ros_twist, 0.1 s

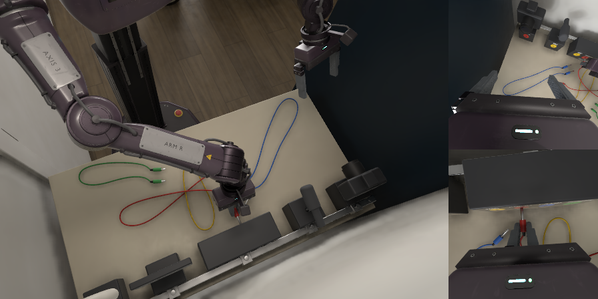R 604 -41 55, 33 -9 -94, -26 -97 0, 13. L 496 302 298, 50 0 -87, 0 -100 0, 110. Base. Camera 678 -231 975, -25 29 -92, 62 78 8

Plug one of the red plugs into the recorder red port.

right_twist: {linear: {x: 0.006, y: 0.001, z: 0.000}, angular: {x: 0.00, y: 0.00, z: 0.00}}
right_gripper: {position: 0.000}
left_twist: {linear: {x: 0.000, y: 0.000, z: 0.000}, angular: {x: 0.00, y: 0.00, z: 0.00}}
left_gripper: {position: 0.110}
cmd_vel: {linear: {x: 0.000, y: 0.000}, angular: {z: 0.00}}
